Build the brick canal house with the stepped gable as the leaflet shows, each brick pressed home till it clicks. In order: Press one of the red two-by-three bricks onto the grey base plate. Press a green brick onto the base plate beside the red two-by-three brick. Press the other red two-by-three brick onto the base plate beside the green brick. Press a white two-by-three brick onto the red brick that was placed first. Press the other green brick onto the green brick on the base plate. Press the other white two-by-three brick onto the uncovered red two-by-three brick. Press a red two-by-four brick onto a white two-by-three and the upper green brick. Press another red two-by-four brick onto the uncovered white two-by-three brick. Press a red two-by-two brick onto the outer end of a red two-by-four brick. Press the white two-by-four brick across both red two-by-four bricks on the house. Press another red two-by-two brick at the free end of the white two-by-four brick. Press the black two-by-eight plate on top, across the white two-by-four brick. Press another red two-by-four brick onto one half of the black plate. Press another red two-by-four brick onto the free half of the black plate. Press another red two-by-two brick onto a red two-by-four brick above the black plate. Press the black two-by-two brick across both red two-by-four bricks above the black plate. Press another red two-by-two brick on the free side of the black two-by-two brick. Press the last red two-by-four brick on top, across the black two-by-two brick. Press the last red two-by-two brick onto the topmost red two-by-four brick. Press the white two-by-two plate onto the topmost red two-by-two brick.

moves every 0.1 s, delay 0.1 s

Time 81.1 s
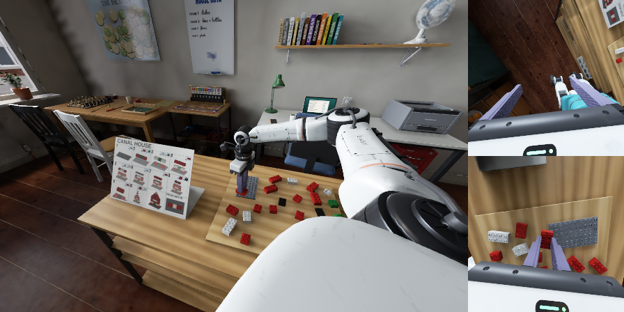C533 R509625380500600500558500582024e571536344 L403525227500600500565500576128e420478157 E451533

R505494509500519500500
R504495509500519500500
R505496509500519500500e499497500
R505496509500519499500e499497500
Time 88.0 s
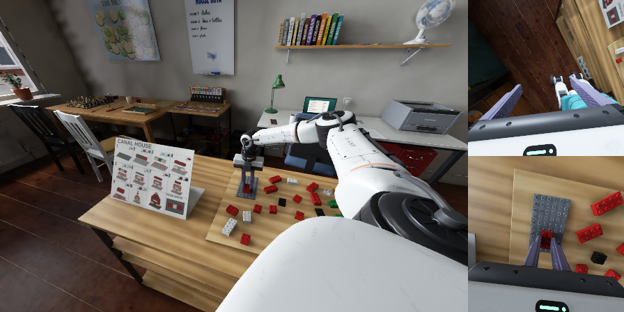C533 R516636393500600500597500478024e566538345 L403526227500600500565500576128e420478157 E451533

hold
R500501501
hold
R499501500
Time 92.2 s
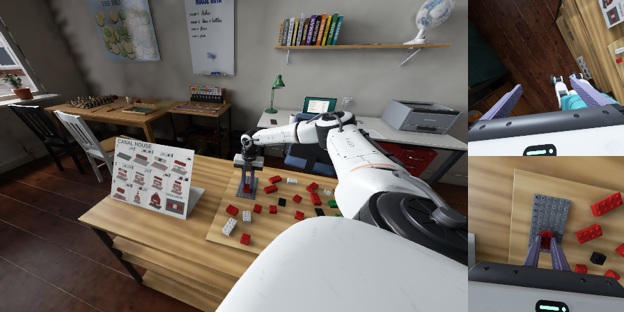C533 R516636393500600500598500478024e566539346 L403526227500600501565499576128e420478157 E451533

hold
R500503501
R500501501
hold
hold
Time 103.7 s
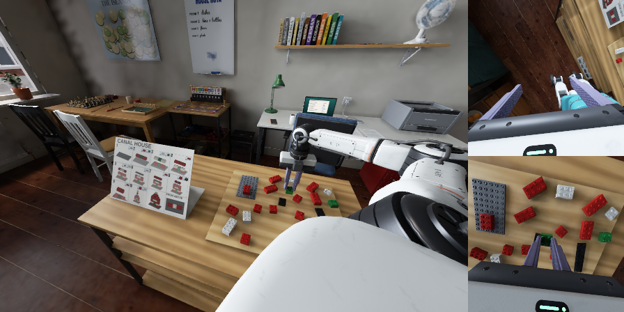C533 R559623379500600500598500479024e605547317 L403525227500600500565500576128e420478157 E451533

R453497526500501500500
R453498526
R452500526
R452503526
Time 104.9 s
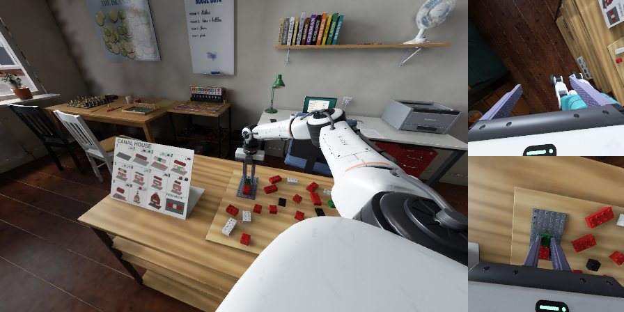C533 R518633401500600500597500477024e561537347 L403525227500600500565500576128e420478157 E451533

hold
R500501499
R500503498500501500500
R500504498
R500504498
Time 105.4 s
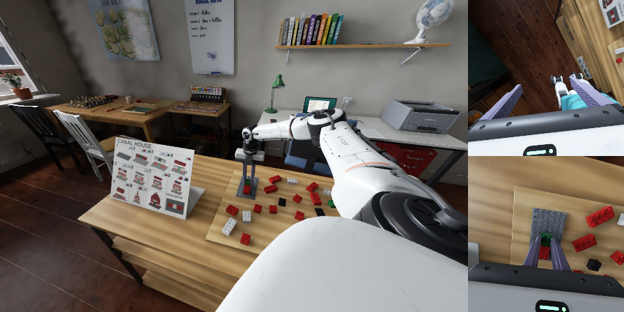C533 R518634401500600500597500476024e561538347 L403525227500600500565500576128e420478157 E451533

R499503499
R500502500
R500503500
R500505500
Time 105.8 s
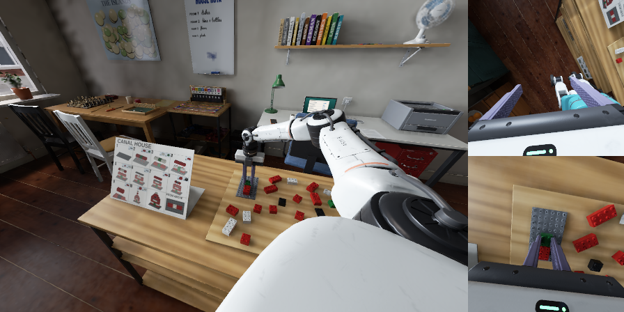C533 R518635401500600500597500476024e561538347 L403525227500600500565500576128e420478157 E451533

R500507500
R500510500
R500511500
R500508500
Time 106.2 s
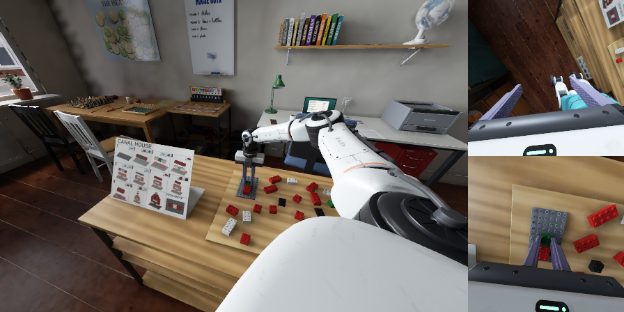C533 R518637401500600500597500476024e560539348 L403526227500600501565499576128e420478157 E451533

R500505500
R500502500
hold
hold
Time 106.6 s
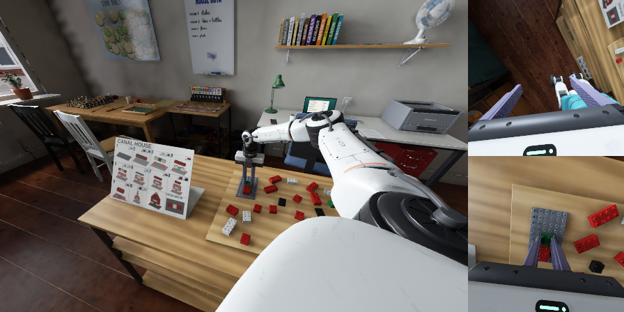C533 R518637401500600500597500476024e560539347 L403526227500600500565500576128e420478157 E451533

hold
R500500500
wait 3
R500500500500500500516
hold
hold
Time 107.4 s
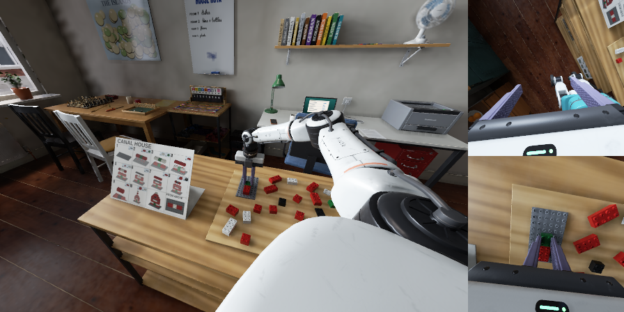C533 R518637401500600500597500476024e561539347 L403525227500600500565500576128e420478157 E451533

hold
hold
hold
R500498500500499500500
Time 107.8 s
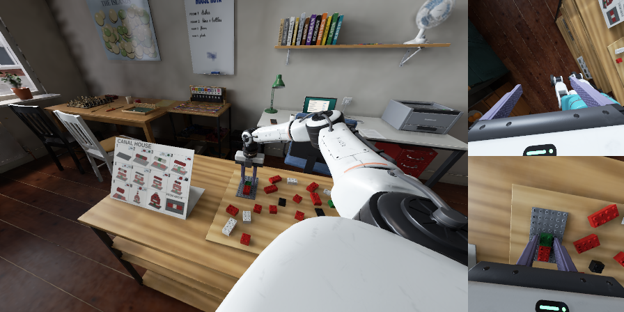C533 R518637401500600500597500476040e561539347 L403525227500600500565500576128e420478157 E451533

R500491499500496500500
R497485495500492500488
R493484486500486500500
R489486479500482500500
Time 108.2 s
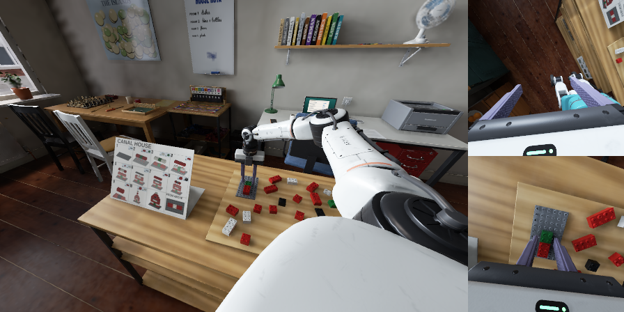C533 R517632399500600500599500485040e562537346 L403525227500600500565500576128e420478157 E451533

R487490476500481500500
R486494474499481500500
R486496473499481500500
R487497473499481500500
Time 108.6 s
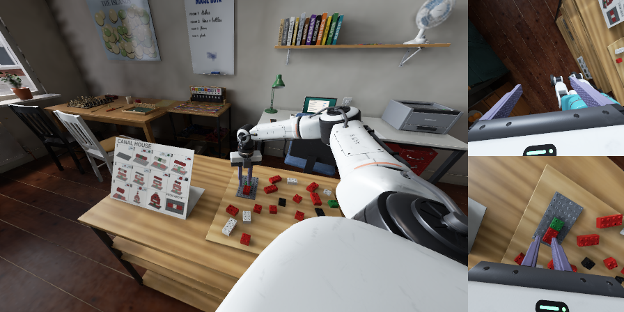C533 R510628387500600501598500518028e568535345 L403525227500600500565500576128e420478157 E451533

R487499473499481500500
R486501473500481500500
R486502473500481500500
R486503473499481500500
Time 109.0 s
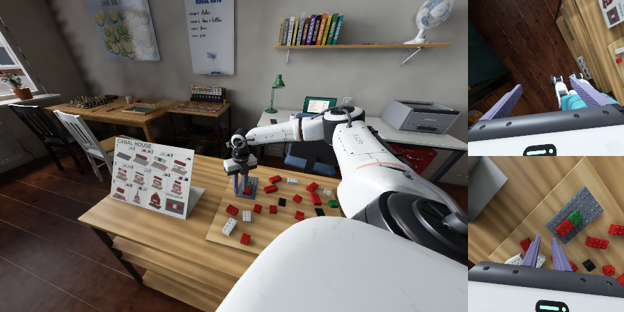C533 R505628375500600501589499545028e569535344 L403525227500600500565500576128e420478157 E451533

R486505474499481500500e493497502
R487507476500481500500
R489509479500481500500
R492511484499481500500
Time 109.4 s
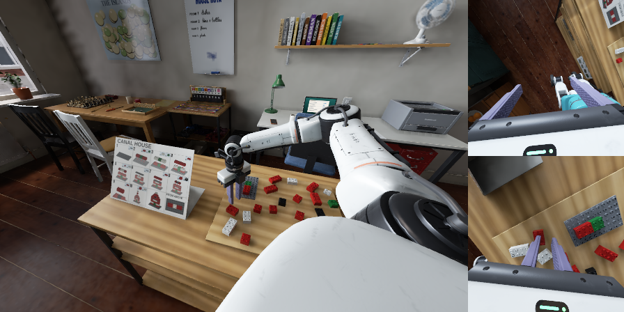C533 R499631365500600501572499569028e566535345 L403525227500600500565500576128e420478157 E451533

R496510491499481500500
R498507497500484500500
R499503499500491501500
hold
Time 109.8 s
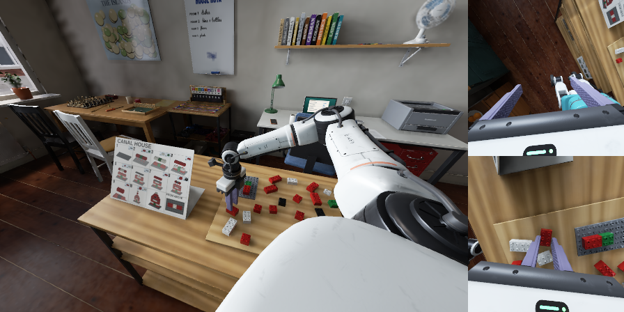C533 R498634362500600500555500584028e564536346 L403525227500600500565500576128e420478157 E451533

hold
hold
R500505500500501500500
R500509500
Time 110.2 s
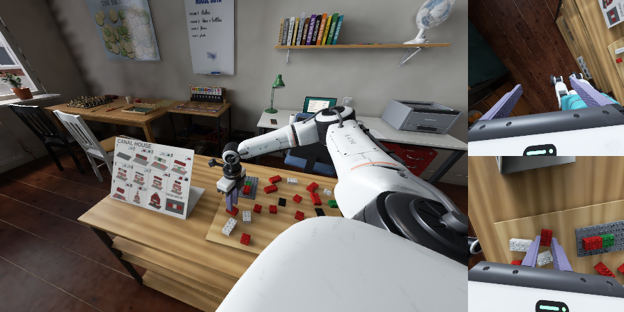C533 R498634362500600500555500583028e565536346 L403525227500600500565500576128e420478157 E451533

R500511500
R500510500
R500506500
hold
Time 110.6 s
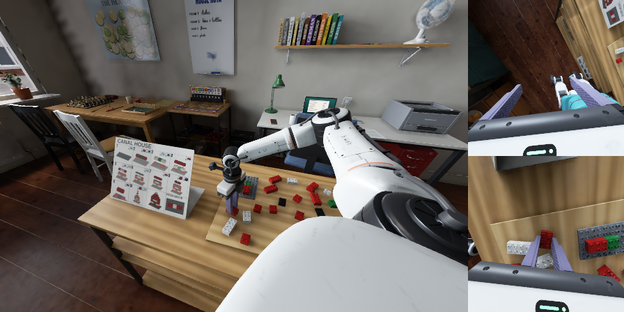C533 R498638362500600500556500583028e563537346 L403525227500600500565500576128e420478157 E451533

R500502500500501500471
hold
R500502500500500500500
hold
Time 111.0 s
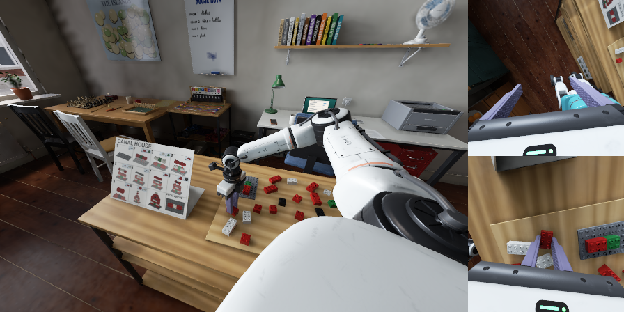C533 R498638362500600500556500583024e563537346 L403525227500600500565500576128e420478157 E451533

hold
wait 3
R501495503500504500500
R503487507500508500500
R507483515500513500500
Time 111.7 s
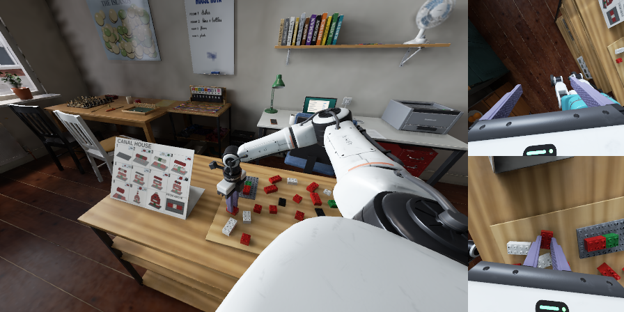C533 R498636363500600500559500581024e564537346 L403525227500600500565500576128e420478157 E451533

R511484523500517499500
R513486529500518500500
R513488529500519500500e504494498
R514489529500519500500
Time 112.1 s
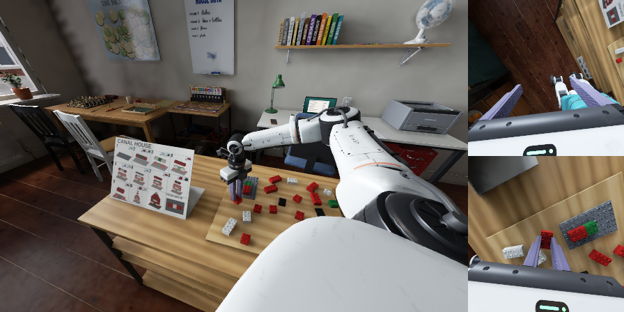C533 R504629375500600500580500560024e567535345 L403525227500600500565500576128e420478157 E451533

R514489530501519500500
R514491530500519499500
R514492530500519499500
R513493530501518500500
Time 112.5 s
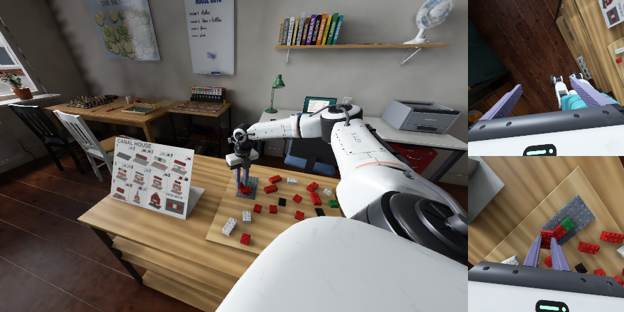C533 R509625386500600499592500538024e567534345 L403525227500600500565500576128e420478157 E451533

R514493530501518500500
R514495531500519500500
R514497531500519500500
R514502531501519500500
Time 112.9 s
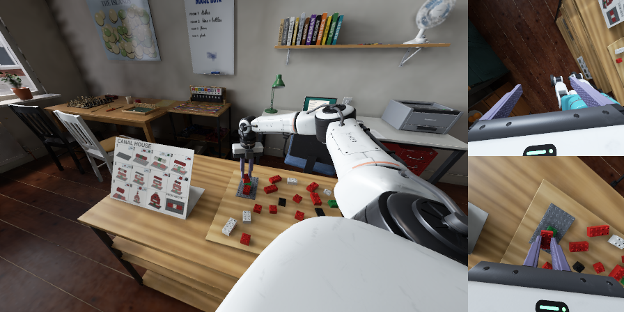C533 R515623400500600499599501510024e564534346 L403525227500600500565500576128e420478157 E451533

R513506529501518499500
R510512522501518499500
R506517514501517500500
R503520507501511500500
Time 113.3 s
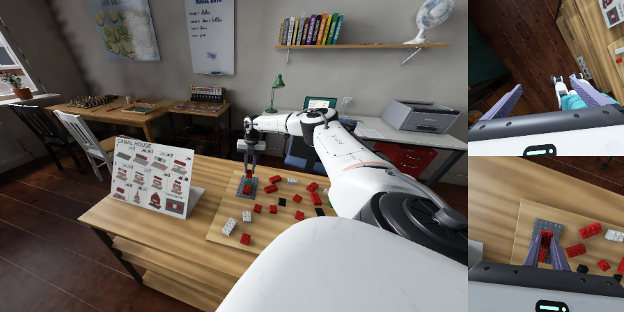C533 R520627410500600500598500483024e556537348 L403525227500600500565500576128e420478157 E451533

R501519502
R500511500
hold
R500500500
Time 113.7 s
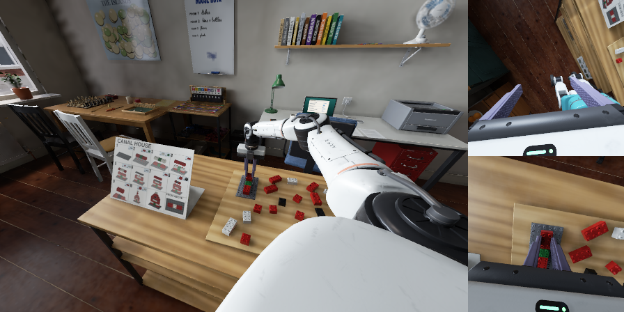C533 R520633411500600500597500476024e553541348 L403525227500600500565500576128e420478157 E451533

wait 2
R500501499500501500500
R500503498500502500500
R500504498
R499504498
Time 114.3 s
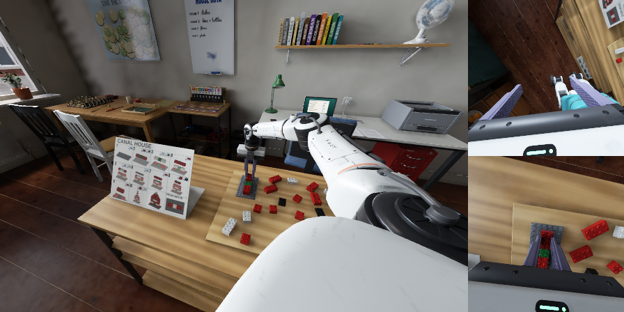C533 R520634411500600500597500475024e554541348 L403525227500600500565500576128e420478157 E451533

R499503499
R500503499
R500503499
R500504500
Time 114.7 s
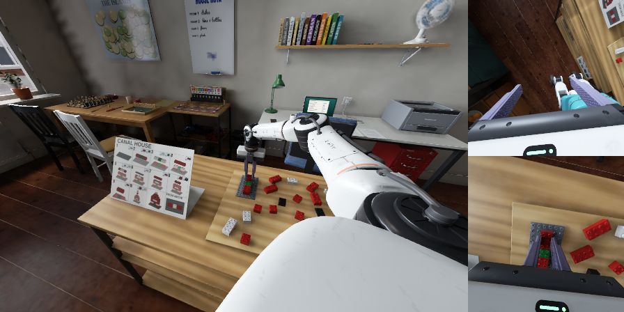C533 R520635410500600500597500475024e554541348 L403525227500600500565500576128e420478157 E451533

R500506500
R500508500
R500510500
R500513500
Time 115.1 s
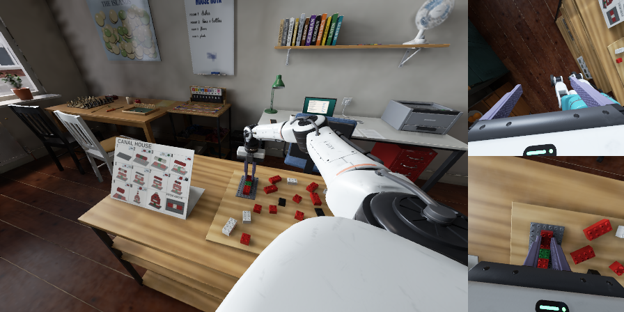C533 R520636411500600501597500475024e553543349 L403525227500600501565499576128e420478158 E451533

hold
hold
R500506500
R500502500
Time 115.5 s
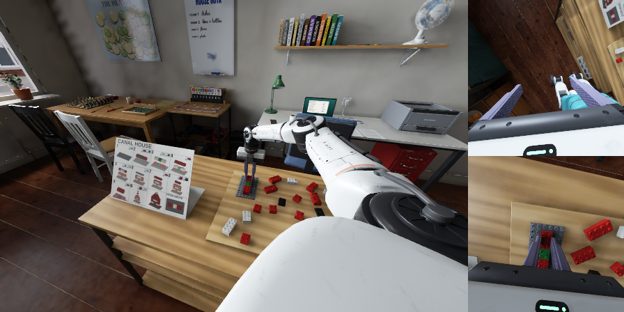C533 R520636411500600500597500475024e553543349 L403525227500600501565499576128e420478157 E451533

hold
hold
R500501500
hold
R500501500500500500517
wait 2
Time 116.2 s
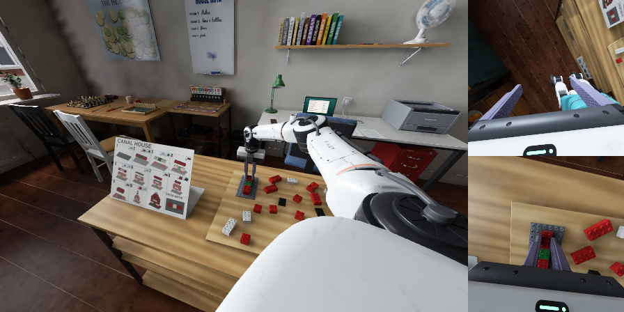C533 R520636410500600500597500475024e553542348 L403525227500600500565500576128e420478157 E451533

hold
hold
R500501500
R500498500
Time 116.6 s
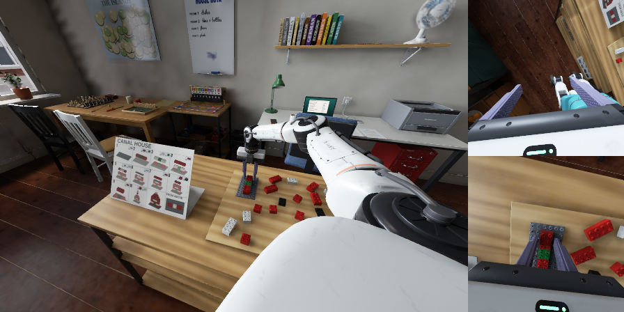C533 R520637410500600500597500475041e553542348 L403525227500600500565500576128e420478157 E451533

R500486500
R500474497500500500488e510483500
R498476480500498500500
R495485462500497500500
